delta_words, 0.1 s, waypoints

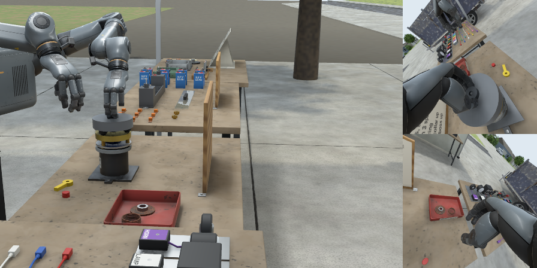R -346 298 1352, 1 100 0, 69 -1 -73, 33, tips 17 22 123, 26 71 124, 6 71 124, -13 40 67. L -280 381 1616, 1 100 0, -4 1 100, 27, tips 16 -24 123, 25 -68 125, 6 -68 124, -14 -43 56. Base. Camera 591, 0 27 96, 100 -1 0

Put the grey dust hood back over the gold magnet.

R right 1 tipaway 0 close 1t500500500i500500500m500500501r500500500 L down 21 tipaway 0 close 14t502476493i499511497m500510496r500500500 B500500500
